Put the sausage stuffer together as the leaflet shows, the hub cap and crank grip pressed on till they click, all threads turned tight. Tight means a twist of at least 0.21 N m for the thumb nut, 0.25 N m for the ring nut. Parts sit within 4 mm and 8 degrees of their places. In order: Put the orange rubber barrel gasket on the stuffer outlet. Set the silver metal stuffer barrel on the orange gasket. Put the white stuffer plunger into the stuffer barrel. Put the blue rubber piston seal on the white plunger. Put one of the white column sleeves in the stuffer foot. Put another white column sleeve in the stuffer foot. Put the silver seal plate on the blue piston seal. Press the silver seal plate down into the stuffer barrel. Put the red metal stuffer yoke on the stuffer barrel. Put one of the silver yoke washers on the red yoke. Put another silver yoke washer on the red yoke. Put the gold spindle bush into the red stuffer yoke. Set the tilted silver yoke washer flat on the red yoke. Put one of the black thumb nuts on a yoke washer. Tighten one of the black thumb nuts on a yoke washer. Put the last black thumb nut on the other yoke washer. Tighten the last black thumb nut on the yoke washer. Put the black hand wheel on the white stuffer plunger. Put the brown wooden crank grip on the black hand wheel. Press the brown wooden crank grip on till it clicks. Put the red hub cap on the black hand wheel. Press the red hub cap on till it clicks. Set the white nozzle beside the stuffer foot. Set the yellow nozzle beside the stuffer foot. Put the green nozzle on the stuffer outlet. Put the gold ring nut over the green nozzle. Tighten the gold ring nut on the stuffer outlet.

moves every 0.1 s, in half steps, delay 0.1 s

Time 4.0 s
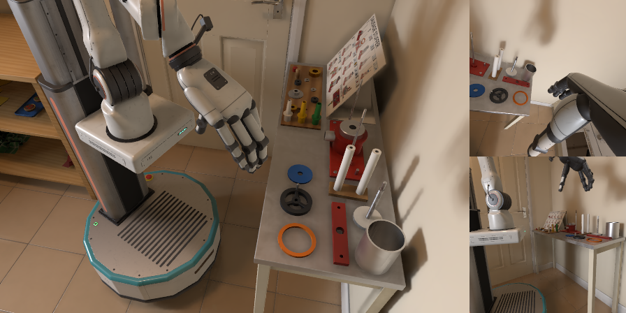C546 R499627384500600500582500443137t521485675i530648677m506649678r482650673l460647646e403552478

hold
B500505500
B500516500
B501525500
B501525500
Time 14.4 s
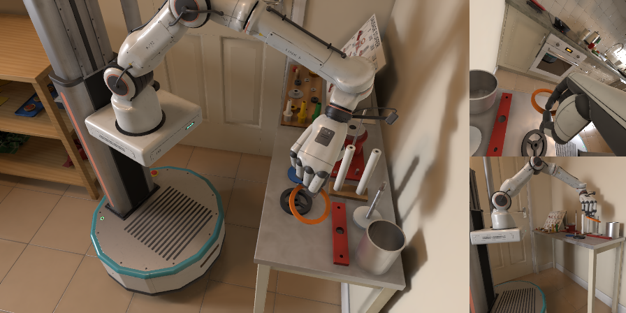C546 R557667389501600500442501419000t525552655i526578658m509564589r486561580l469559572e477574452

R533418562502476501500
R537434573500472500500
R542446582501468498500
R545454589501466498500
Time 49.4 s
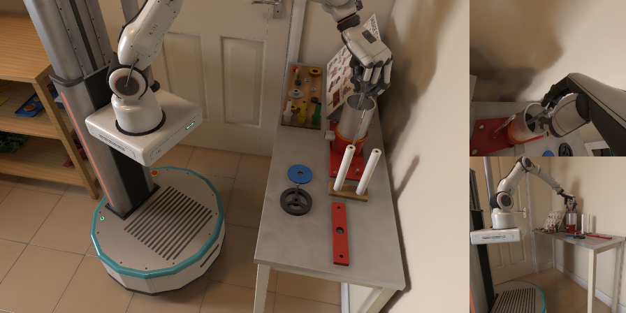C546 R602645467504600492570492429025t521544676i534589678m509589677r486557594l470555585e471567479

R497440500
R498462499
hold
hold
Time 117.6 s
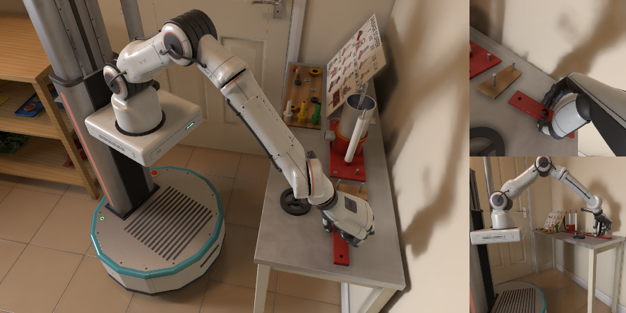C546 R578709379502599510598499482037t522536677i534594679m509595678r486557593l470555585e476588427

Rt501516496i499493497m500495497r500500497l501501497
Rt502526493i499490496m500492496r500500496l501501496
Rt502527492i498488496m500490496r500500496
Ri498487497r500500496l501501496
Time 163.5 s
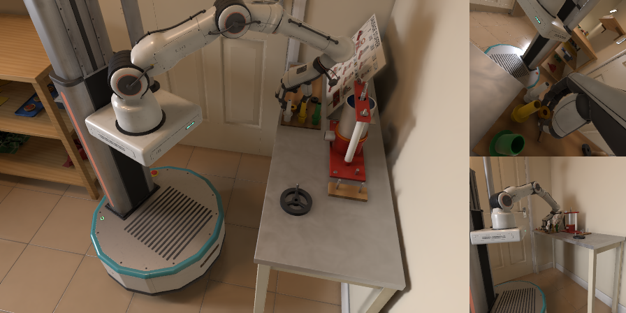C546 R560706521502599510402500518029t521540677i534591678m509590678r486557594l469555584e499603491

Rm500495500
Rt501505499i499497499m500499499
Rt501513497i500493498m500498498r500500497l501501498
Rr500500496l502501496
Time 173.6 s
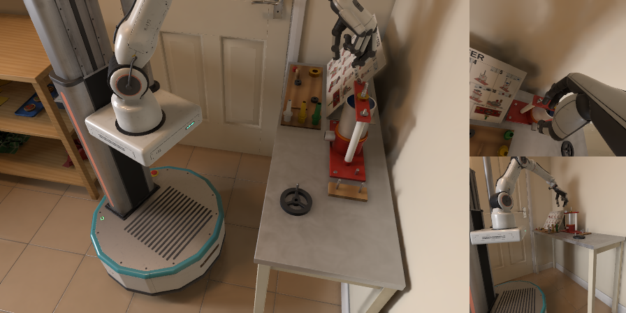C546 R591639497492600500585507448042t521535677i534598678m508598678r486557594l470555585e465564485

R487574574502516501500
R491580569500516500500
R495582565501516498500
R493586561500516497500
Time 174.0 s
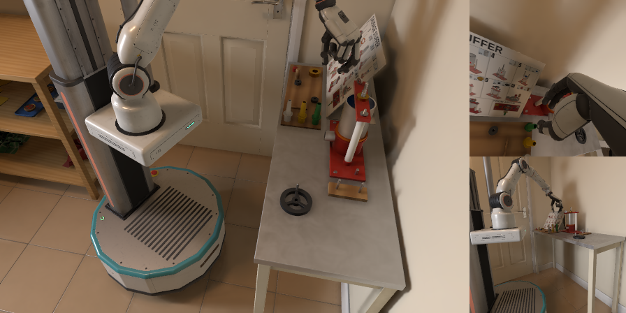C546 R589654511492600502579507439042t521535677i534598678m508598678r486557594l470555585e469567491

R493588558498514496500
R492590555499514494500
R490590551499514494500
R487592549498514493500
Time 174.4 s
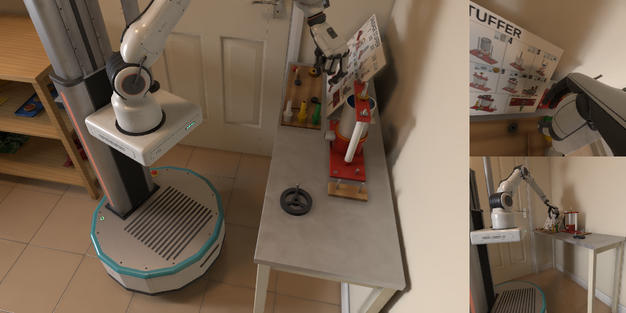C546 R588676526495600502570504429042t521535677i534598678m508598678r486557594l470555585e477577502

R487590546499512492500
R489582537499508494500
R491566524500504497500
R494536511500502497500
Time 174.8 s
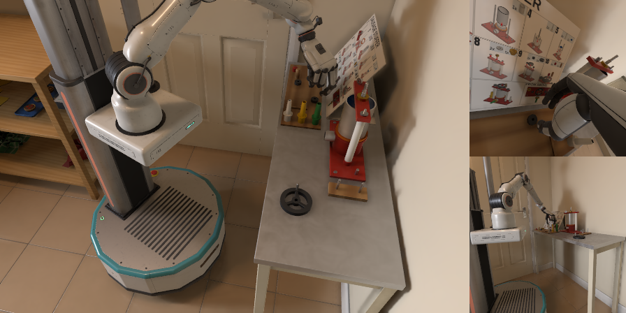C546 R586695535499600500564500423042t521535677i534598678m508598678r486557594l470555585e481586509

R496510502
hold
hold
R498516499
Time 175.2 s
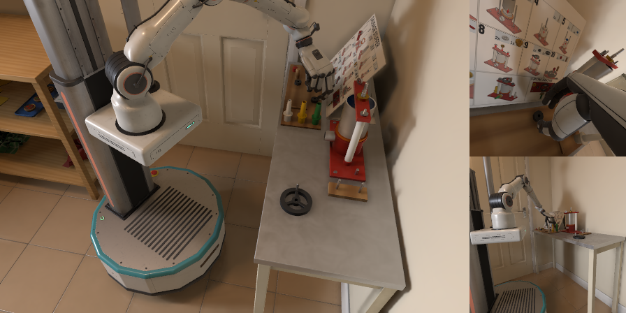C546 R585699535501600500564500423042t521535677i534598678m508598678r486557594l470555585e481587510

R498532499
R498538499
R500530500
R497518500
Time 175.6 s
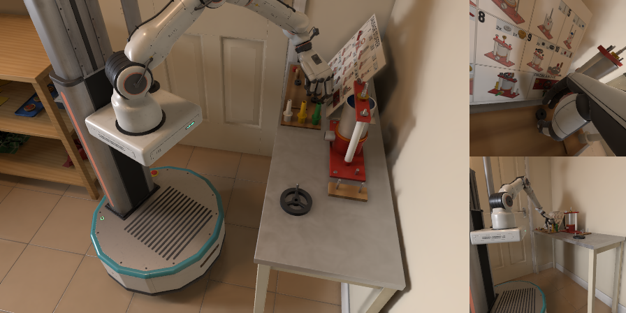C546 R586705536500600500564500423042t521535677i534598678m508598678r486557594l470555585e483590511

hold
hold
Rt500503500i500497500m500498500
R498498499t500505500i500494500m500496500
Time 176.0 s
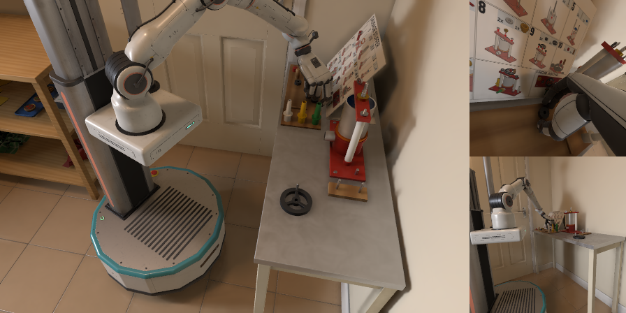C546 R585707536500600500564500423042t521535677i534598678m508598678r486557594l470555585e483590511

Rt500505500m500496500
Rt500504500i500494500m500496500
Rt500504500i500494500m501496500
Rt500504500i500494500m501496500
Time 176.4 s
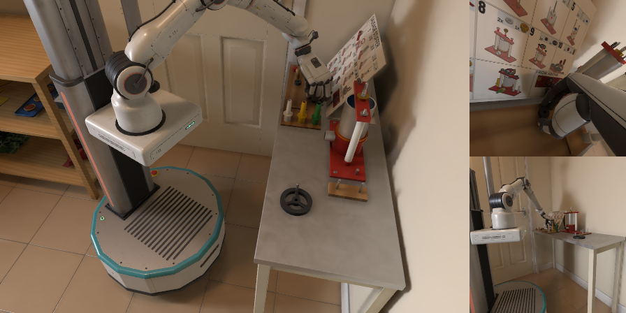C546 R585707536500600500564500423030t521541677i534590678m508593678r486557594l470555585e483590511

Rt500499500i500499500m500496500
Rm500495500
Rm500495500
Rm500495500
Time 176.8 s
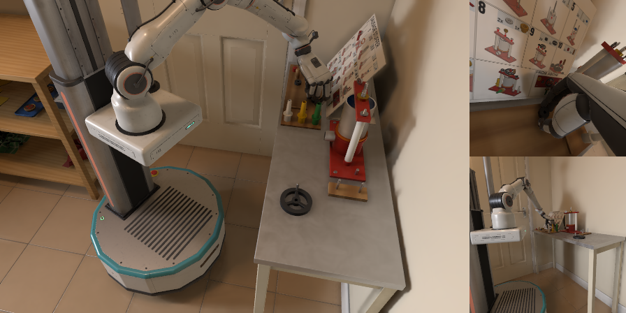C546 R585707536500600500564500423027t521540677i534589679m509587678r486557594l470555585e483590511

Rm500495500
Rt501506499i500496499m500499499r500500499l500500499
Rt501510498i499494498m500499498r500500496l500500496
Rl501501496
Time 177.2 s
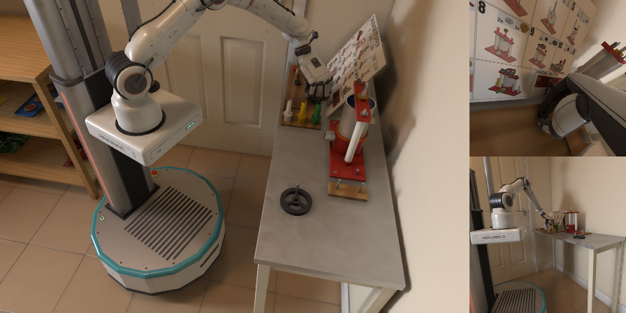C546 R585707536500600500564500423023t521541677i534587678m509583677r486557593l470555584e483590511

Rt501509498m499497499r500500496l501501496
Rt501511497i499494498m499496499r500500496l501501496
R498496499t501512497i499493498r500501496
R498486499t501512497i499492498m500496498r500501496l500501497
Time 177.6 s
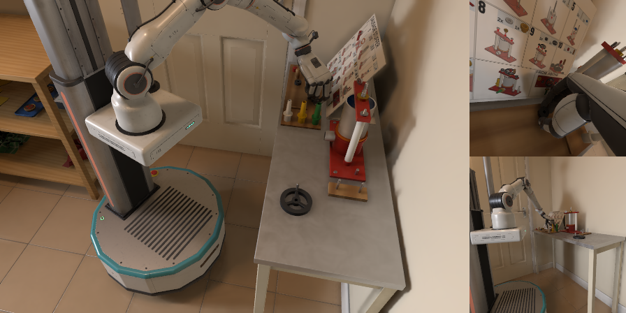C546 R585707536500600500564500423021t521543676i534588678m508583677r486557587l470557578e483590511

R498474499t502512497i499491498m500495498r500501496l500501497
R498468499t502513497r500501496l500501497
R498472499r500501496l500501497
R498482499t502514496r500501497
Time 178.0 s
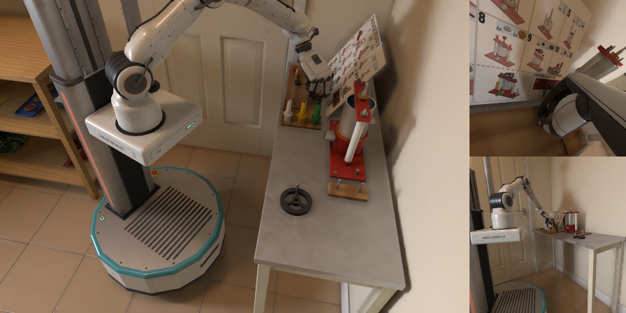C546 R585702536501600500564500423020t521543676i534587678m509582677r486558582l469558574e482588510

Ri498491497r499502498l500501498
Rt502515496
Ri498490497m500495498r499502499
R498492499
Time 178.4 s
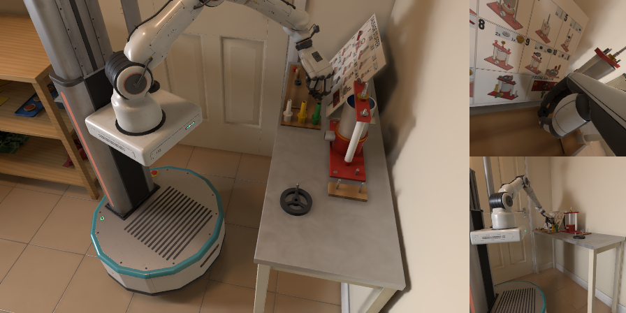C546 R586701535500600500564500423020t521544676i534587678m509582677r486560580l469559572e482588510

R505464497500496500500t502516496
R513434490500490500500
R519412482502480501500t502517496i498489497m500494498
R521406470503472500500
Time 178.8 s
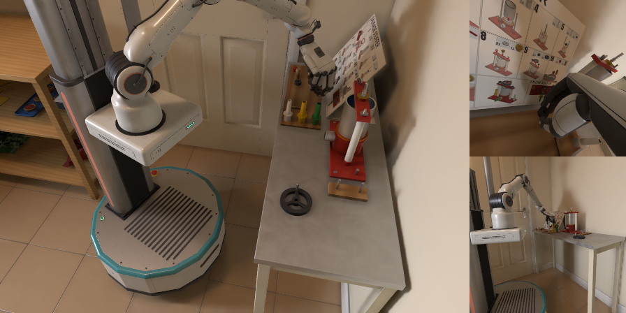C546 R588691534500600500568500426020t521544676i534587678m509583677r485561579l469559572e479582507

R522400459501466498500
R517406452501466498500
R513410444501468498500
R510414436502468501500
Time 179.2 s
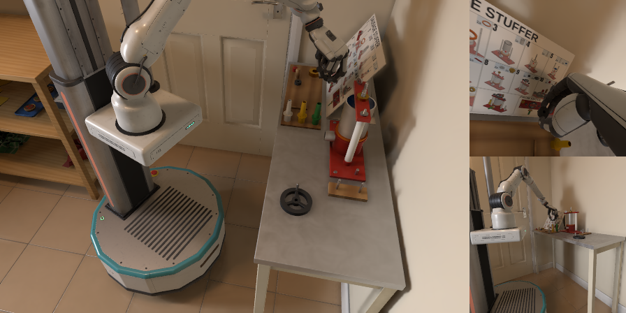C546 R592671525500600501584500446020t521544676i534587679m509582677r485561579l469559572e472571496

R508418432502468501500
R507420427501470498500
R505426422501472498500
R508428419501470498500
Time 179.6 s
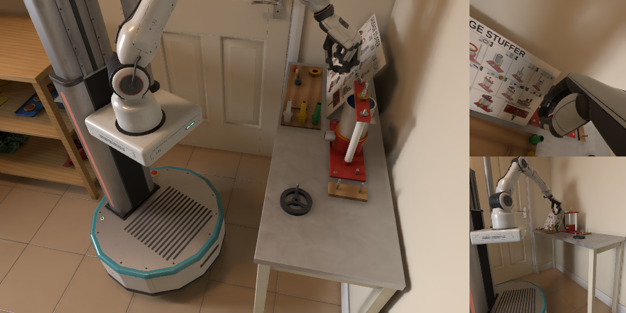C546 R594654510500600502594501467020t521544676i534587679m509582677r485561579l469559572e464563485

R513434416503470500500
R517446417502472501500
R528468425500480500500
R538496438500490500500
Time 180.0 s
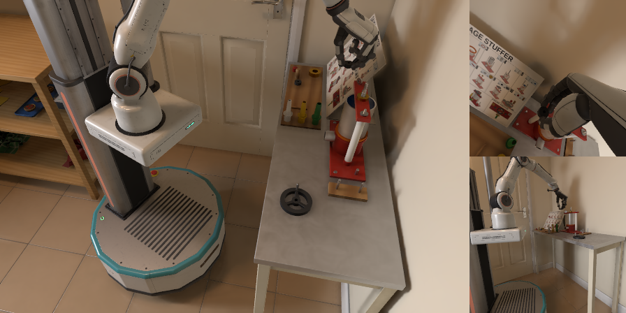C546 R598641493499600503599501488020t521544676i534587679m509582677r485561579l469559572e464562477

R541522458
R533536478
R519526492
hold
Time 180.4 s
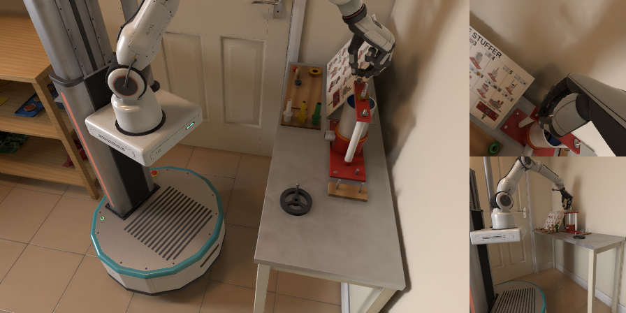C546 R606646485498600503600502491020t521544676i534587679m509582677r485561579l469559572e472567475

hold
R496498499500500497500
R497498500t503517495i498488496m499495498
hold
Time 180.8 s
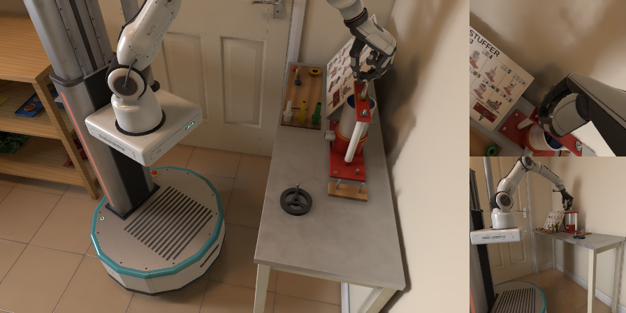C546 R607647485500600503600501491020t521544676i534587679m509582677r485561579l469559572e471566475

hold
hold
R497504500
R497512500
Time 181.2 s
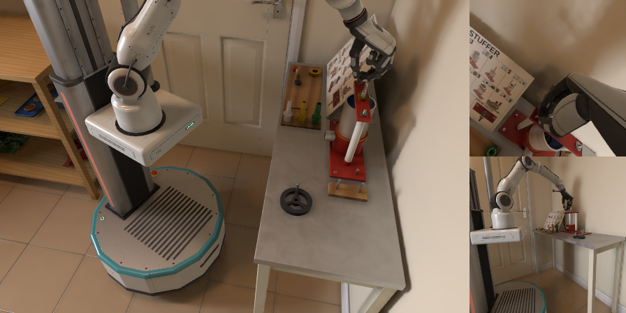C546 R607647485500600503600500491020t521544676i534587678m508582677r485561579l469559572e471566475

R496518499
R496522499
R496522499499500502500
hold
